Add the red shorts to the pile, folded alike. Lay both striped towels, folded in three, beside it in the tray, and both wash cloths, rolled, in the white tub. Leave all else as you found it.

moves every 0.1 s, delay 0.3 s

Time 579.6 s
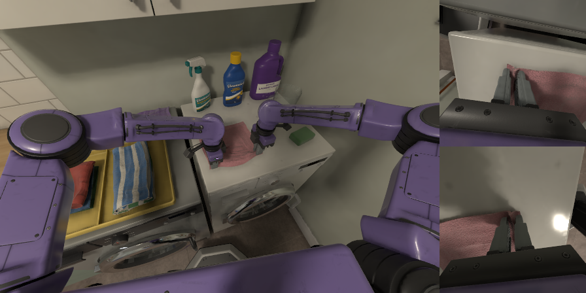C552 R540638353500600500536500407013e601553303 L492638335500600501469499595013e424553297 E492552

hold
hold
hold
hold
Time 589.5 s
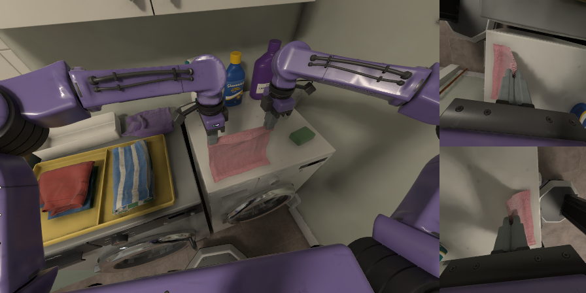C552 R540599353500600500533500406005e602539295 L491599336500600500467500595005e422535289 E492552

R492524525 L491524525e503518509
R492523524502500501500 L492523524502500501500e504516508
R492523523504500501500 L492523522504500501500e503515507
R492523522506500502500 L492523521506500502500e502513506
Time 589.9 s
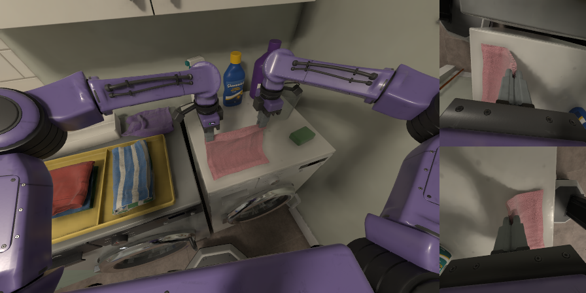C552 R538606361500600500533500406005e596542301 L489606344500600500467500595005e423541293 E492552

R493523521508500502500 L492523521508500503500
R493522520509500503500 L493522520509500503500
R494523519509500503500 L494523520509500503500
R494523518509500503500 L494523518509500503500
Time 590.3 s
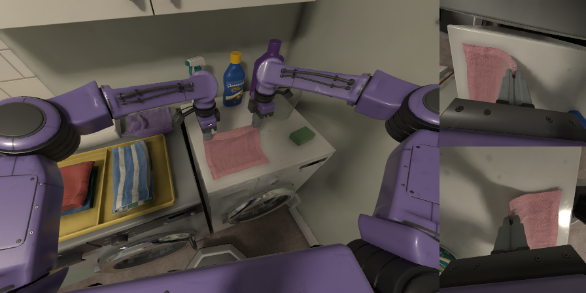C552 R535615369498600506533506406005e593546305 L486615352498600506467494594005e424546295 E492552

R494523517508500503500e500515505 L494523517508500503500
R495520514507500503500 L495520514507500502500
R496516510506500502500 L496516510506500502500
R498509506 L498509506
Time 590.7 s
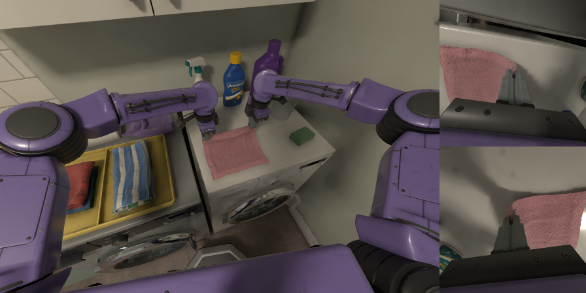C552 R533622375495599514533515407005e592550307 L484622358495599514468485593005e425549296 E492552

hold
hold
R500500500501500500500
hold
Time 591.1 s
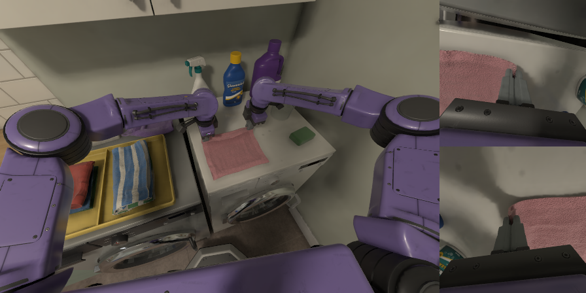C552 R532626377493598519533520408005e592553308 L483626360493598519468480593005e426550297 E492552

hold
hold
R500500500504501502500 L500500500505500501500
R500500501508501503500 L499500500509500503500e497495498
R500501501514501505500 L499501500515500505500
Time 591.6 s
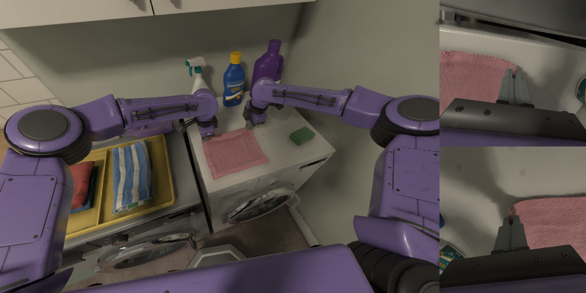C552 R532626377493598520533521408005e592553308 L483626360493598519468479593005e426550297 E492552

R501501501519500506500 L500501500519500507500
R501502500522500507500 L500502500521500507500
R501502499523500508500 L501502499522500508500
R500503499523500508500e527513483 L500503498522500508500e513485496
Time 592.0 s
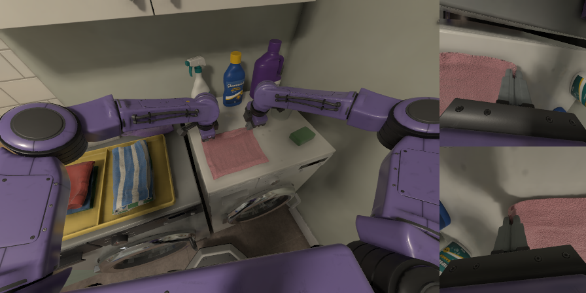C552 R532626378488593535530537412005e597553305 L483626361487593535470463588004e425547296 E492552

R500503498522499508500 L500503497523500508500
R500504498522499508500 L500503497522500507500
R501503497522500507500 L501504497522500507500
R501506496521500507500 L502506496520500507500
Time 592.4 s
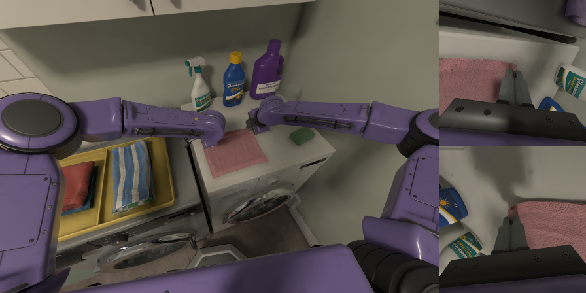C552 R532627378481582555527558423005e606556299 L483627360481582554473442577004e429542294 E492552

R502507495519500506500 L502508495519500507500e527502501
R502508495518500506500 L502508494518500506500
R502508494517500506500 L502509493517500506500
R502506492514500505500 L502507492513500504500
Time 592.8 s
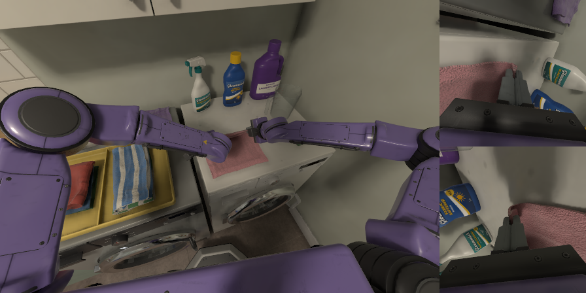C552 R532629376475565572521576438005e612563295 L483629359475565572479424561004e438540294 E492552

R503504491 L503505490508500503500
R503503489505499501500 L503503489
R504503489 L503503489502499501500
R504503489 L503503489
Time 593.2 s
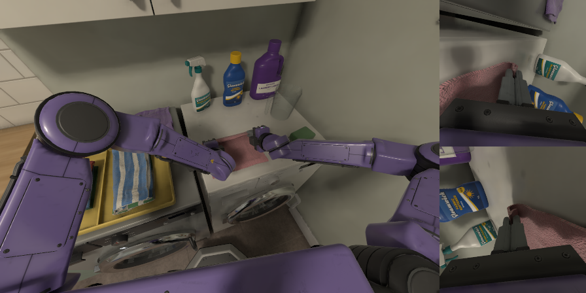C552 R533631373472551581516586452004e615570291 L484632356472551581484414548004e445542294 E492552

R504502490 L504503489
R504502490 L504502490500500500500
R503502490 L503502490e500501501
R503502491 L502502491e497504502
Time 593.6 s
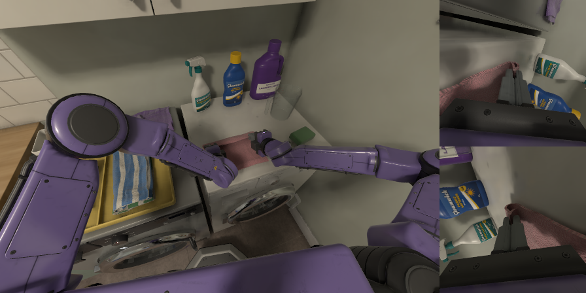C552 R534632370471550582517587453004e618571289 L486632353471550582484413547004e448542294 E492552

R503502492 L502502491e495505503
R502501493 L502501493e494507504
R502500495 L502500495e493507504
R501500496 L501500497
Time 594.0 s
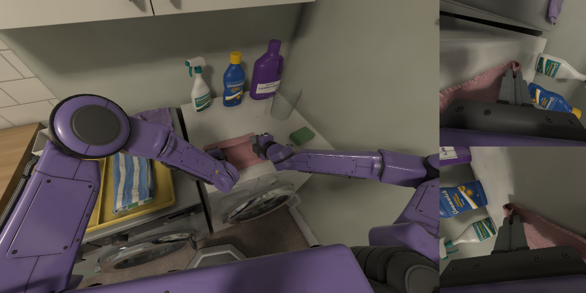C552 R536633367471550582517587453004e619571287 L487633349471550582484413547004e448543294 E492552

hold
hold
hold
R500498500499500500500 L500499500
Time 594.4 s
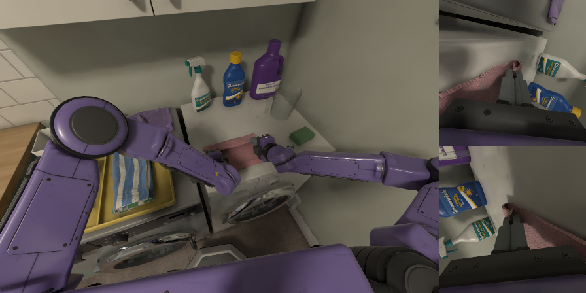C552 R536633366471550582517587453004e620572286 L487633348471550582484413547004e446544295 E492552

R500497500498500500512 L500497500498500499513
R500496500498500499500 L500496500
R500497500498500499500 L499496500497500499500
hold
R501499500 L499499499
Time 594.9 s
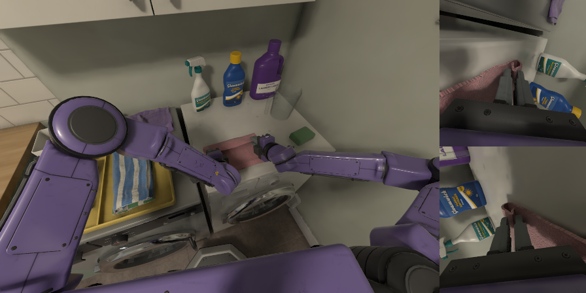C552 R536633366471552581517586451016e620571285 L487633348472551581483414549017e445544295 E492552

R506499500498500499500 L496500495499500499500
R512499499 L491499491498500499500
R518499499496500499500 L486499488496500499500
R521498499496500499500 L483498487496500499500
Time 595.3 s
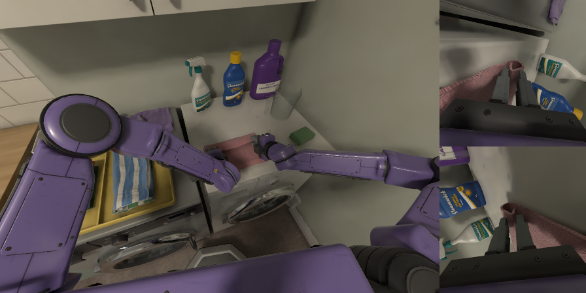C552 R536632366472553580518585450016e620570285 L487632348472553580483415550017e444543295 E492552

R521498500496500499500 L483498487497500499500e481492497
R521498501 L483498488498500499500
R515499501 L488499491
hold
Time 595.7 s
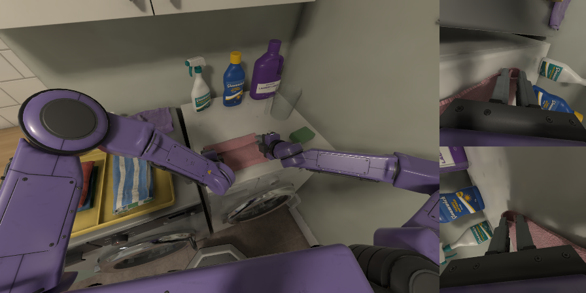C552 R544632366472557577519582446016e623570280 L481631344473557578482418554017e439540294 E492552

hold
hold
hold
hold
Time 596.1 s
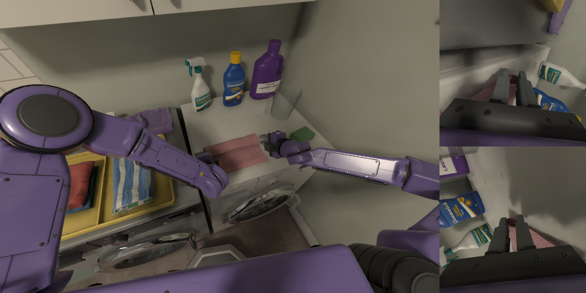C552 R546631366473557577519582446016e625570277 L479631342473557577481418554017e436539293 E492552

R499495500497501499503 L500496501497500499500
R497490500493501497506 L502491502492500498506
R495485500487500495500 L504485503487500496500
R492483500483500494503 L506483505483500494503
R489486500480499493500 L507486507481500493500
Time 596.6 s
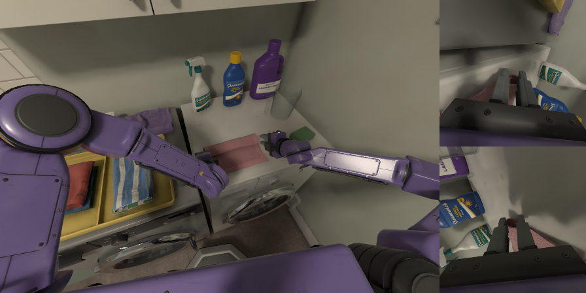C552 R546630366474560576519580443022e624569277 L479630342473560576481420557023e434538293 E492552

R486490500479499493503 L509490509479500492500e476506500
R484494501478500493500e476477531 L511494511479500492500e481512503
R481496501478500493500 L512496512479500492505e487516506
R479497501479500493500 L513497514479500493500
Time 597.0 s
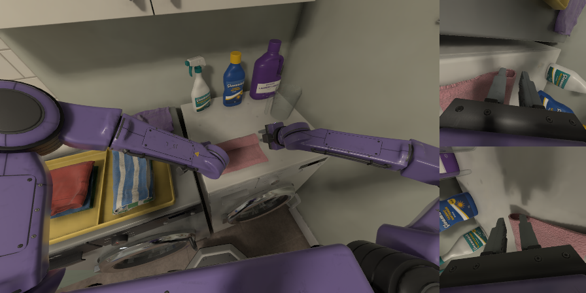C552 R543625366479576562525565429028e620562284 L481625344478576562475435572026e427537291 E492552

R478498501479500493504 L514498514479500493500
R479499502479500493500 L514499515479500493500
R479499502479500493500 L513500514480500492504
R481500502479500493500 L512501513480500492500
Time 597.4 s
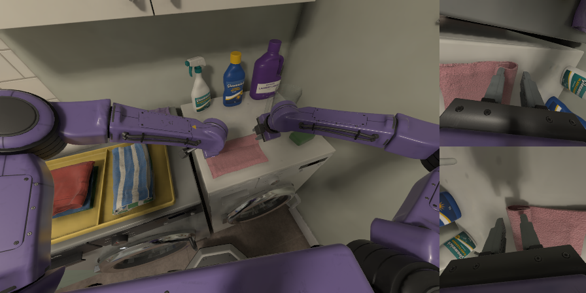C552 R536625367487591539530541414032e610555295 L486624349486591538470459586031e424542293 E492552

R483501502479500493505 L511502511480500492500
R485504502479500493500 L510504510479500492500e514528510
R486506502479500493500 L508506510479500492504e517531510
R487509503479499493500 L507509509479500492500
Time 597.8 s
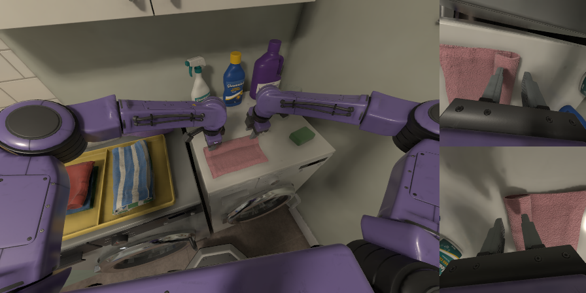C552 R531625368494598519532520408037e597550304 L490625353493598519467480592035e427549296 E492552

R488510503480499493500 L506511509480500493500
R491510502482499494500 L505510507483500494500
R493508501486500495503 L504508505487500495500
L503505503492499497500
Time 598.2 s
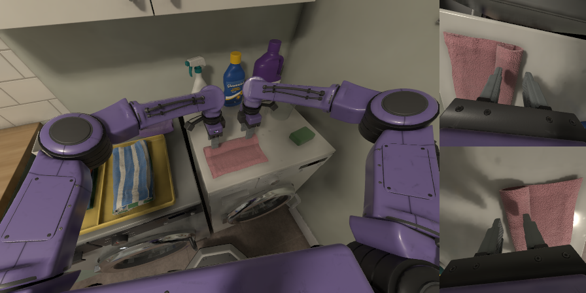C552 R527627369502600495534494406037e582552312 L492627356502600494467506594039e434559299 E492552

R498502500496500499500
hold
hold
hold
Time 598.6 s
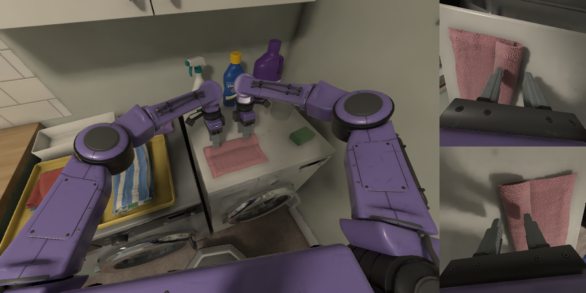C552 R525629369506598482533481408040e573555315 L493629357506598482467519592039e441565300 E492552

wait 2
R500502500 L499502500
R500505500 L500505500
R500509500 L500509499
R500512500e500508502 L500512499
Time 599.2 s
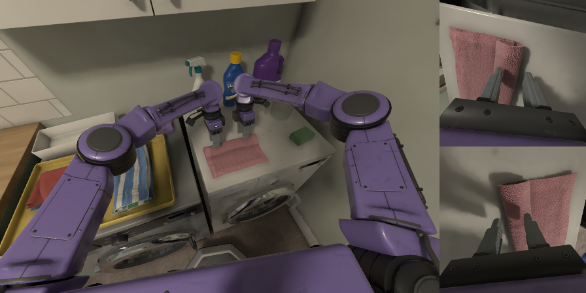C552 R525629369506598482533481408040e572555315 L493630357506598482466519592039e441565300 E492552

R500513500e500511503 L500514499
R500513500e500509502 L500514500
R500512500500499500500 L500512500
R500509501500499500494 L500509500500499500496
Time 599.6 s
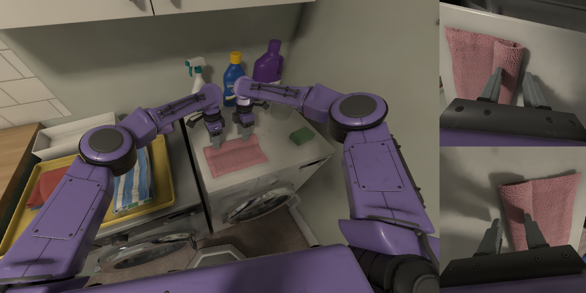C552 R525634369506598482533481408040e572557316 L493634357506598482466519592039e441566300 E492552

R500506499 L500506499499499499500
R500503498499500499495 L501503497498500499494
R501501496497500499500 L501501497497500499500
R501501496495500498494 L501501496496500499494
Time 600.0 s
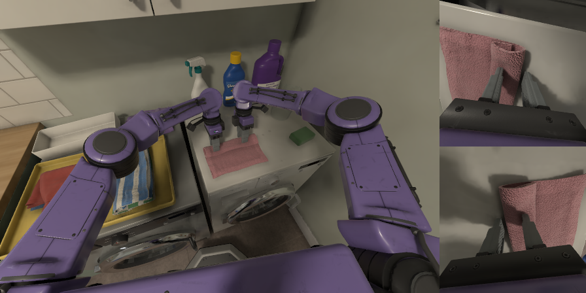C552 R525636369507598482534481408029e572559316 L493637357507598481466520592030e441568300 E492552

R501501496494500498500 L501501496495500498500
R501500497494500498496 L501501496494500498495
R501500497495500498500 L501500496495500498500
R502500497496500498494 L502500496496500499495
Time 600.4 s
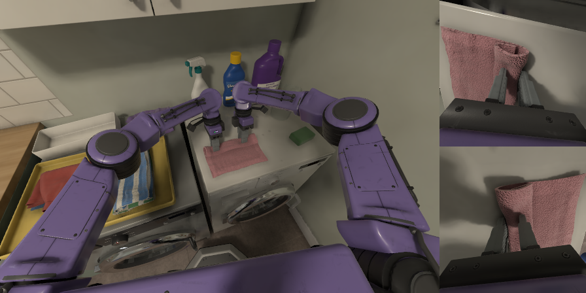C552 R525637368508597477534476409023e570560317 L494637356508597478466524591024e442569300 E492552

R502500496 L502500496497500499500
R502499496498500499493 L502500496497500499492
R501499496498500500493 L501500496498500499492
R502499497 L501500497499500500494
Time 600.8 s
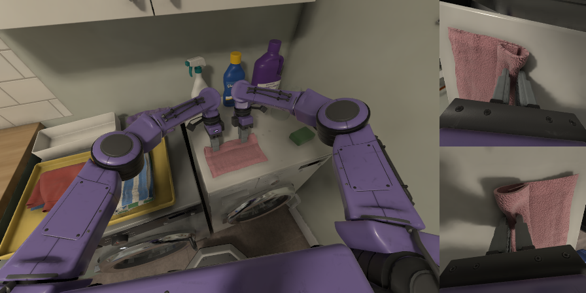C552 R526636367510596472533470410007e568561317 L494636355510596473467529590012e444571300 E492552

L500500498499500500494
L500500499500500500495
L500500499500500500495
L499500499500500500495
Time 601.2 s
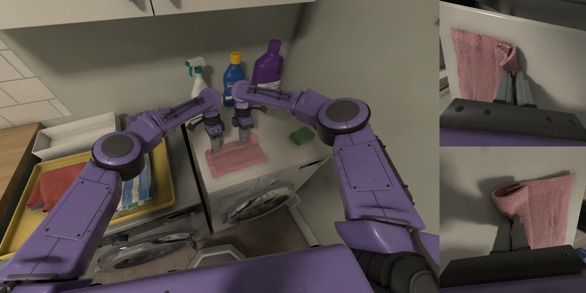C552 R526636366510595471533469411007e569560317 L495636354511595471467531589010e444571300 E492552

L499500500
hold
hold
hold
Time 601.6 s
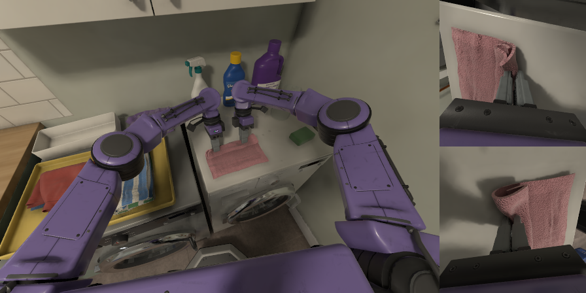C552 R526636366510595471533469411007e569560317 L495636354511595471467531589009e443571300 E492552

hold
R500497500504500501500 L499497500504500502500
R501493501508500502500 L499494500508500503500
R501489500514500504500 L499489500514500505500e477478501
R502487499518500506500 L499487498518500507500e474474499
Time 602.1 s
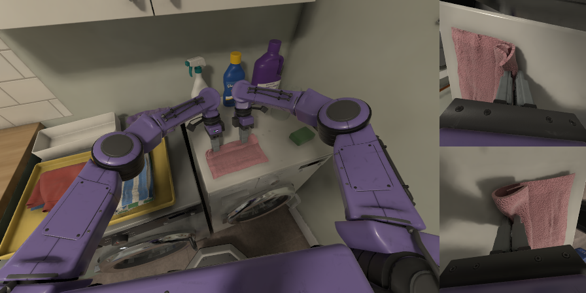C552 R526636366510596472533471410007e569560317 L495636354510596473467529590009e443570300 E492552

R503487496520500507500 L501486495520500508500
R504488493520500508500e546487481 L502488492520501508500
R504490490520500507500 L503490489520501507500
R505493488520500507500 L503494487519501507500
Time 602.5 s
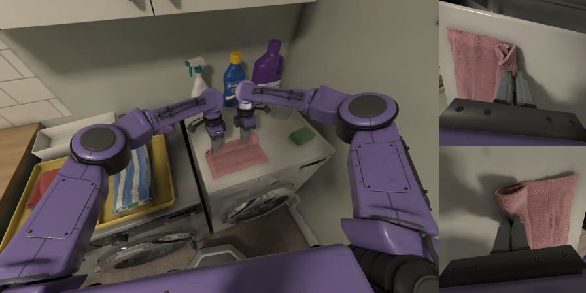C552 R527633366504599489534488407007e580554313 L495633354504599489465512593009e435563300 E492552

R505496487519500507500 L504496486518500506500
R505498486517499506500 L504498486517500506500
R505500486516499506500 L504500486516500506500
R505501486516500506500 L504501486516500506500e507480494
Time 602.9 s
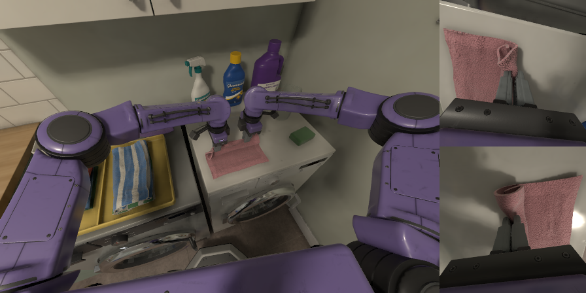C552 R528630362496599511534512407006e594551307 L496630350496599511466488593010e431553298 E492552

R505501486517500506500 L504501485516500506500e510481494
R505502486517500506500 L504501485517500507500e514482494
R505502486518500506500 L504502486518500507500
R505503487519500507500e527517478 L504503487519500507500
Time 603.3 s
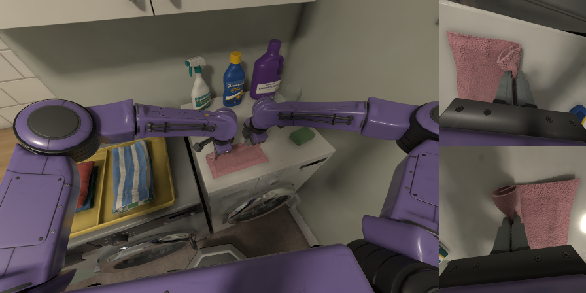C552 R530630357489594531533533412006e604551300 L498630345489594531467467589010e433546296 E492552

R505504487520500507500e527522477 L504504488520500507500
R505505488520500507500 L504505488520500507500
R504505489517500507500 L503505489517499507500
R503504491514500506500 L502504491513499505500
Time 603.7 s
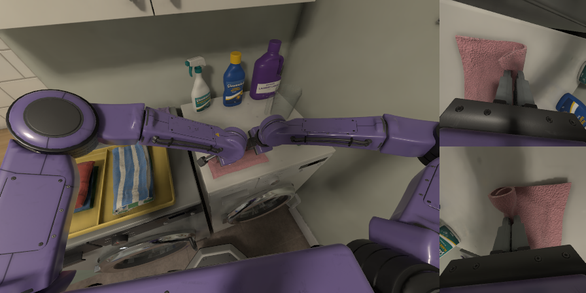C552 R531631353482586548530551419006e613556293 L499631341483586548470449581010e440540294 E492552

L501502495508500504500
L500501498504500502500
L499501499
hold
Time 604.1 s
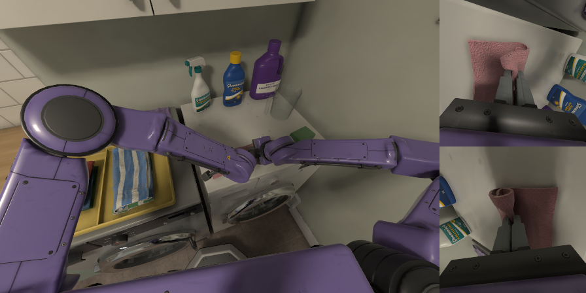C552 R532632350477575561526566429007e618562287 L500632338478575562474434571010e448537292 E492552

hold
hold
R502501496497501498500 L501500495497500499500
R503501493493501497500 L502501492492500497500
R503501492487500495500 L503501491486500495500
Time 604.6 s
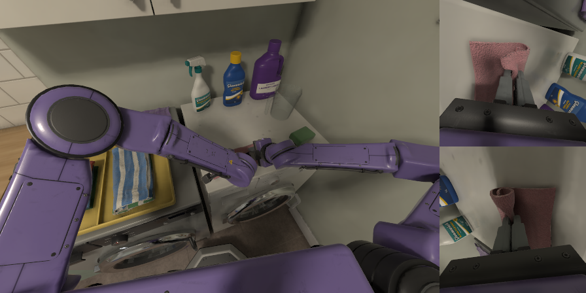C552 R532632350476575562526567430007e619563287 L500632338477574563474433570010e450537291 E492552

R503500493482500493513 L502501492482499494510e474509508
R502501493480500493500 L502501493480499493500
R502501493480500493516 L502502493480500493515
R502502491480500493500 L503502492480500492500
